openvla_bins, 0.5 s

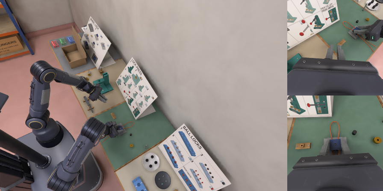R -180 250 1269, 52 7 85, 55 74 -39, 38. L -293 37 1267, 60 57 57, -24 80 -55, 12. Base. Camera 1253, 12 -53 -84

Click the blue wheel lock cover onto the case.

127 131 131 128 128 128 3 128 128 128 128 128 128 28 128 128 128
